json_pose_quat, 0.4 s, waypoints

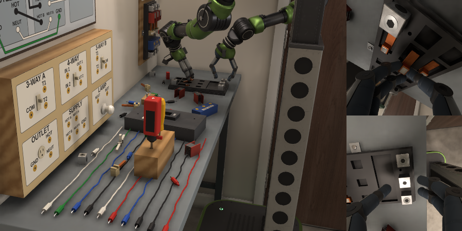R 205 -199 919, 1 -3 -100, -100 0 -1, 46, tips 0 -32 145, 12 31 147, -12 31 146. L 361 -206 897, -52 5 -85, 39 -88 -29, 1, tips 0 11 146, 12 -12 146, -12 -2 144. Base. Camera -35 1703 1492, 22 -90 -38, -97 -25 4
{"right": {"position": [0.205, -0.199, 0.919], "rotation": [0.007, 0.705, -0.709, 0.016], "gripper": 0.046, "thumb": [0.000, -0.032, 0.145], "index": [0.012, 0.031, 0.147], "middle": [-0.012, 0.031, 0.146]}, "left": {"position": [0.361, -0.206, 0.897], "rotation": [0.092, -0.934, -0.232, 0.255], "gripper": 0.001, "thumb": [0.000, 0.011, 0.146], "index": [0.012, -0.012, 0.146], "middle": [-0.012, -0.002, 0.144]}, "base": [0.000, 0.000, 0.000]}

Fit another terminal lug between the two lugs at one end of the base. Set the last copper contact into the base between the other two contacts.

{"right": {"rotation": [0.008, 0.707, -0.707, 0.014]}, "left": {"position": [0.361, -0.204, 0.897], "gripper": 0.000, "thumb": [0.000, 0.005, 0.143], "index": [0.012, -0.001, 0.142]}}
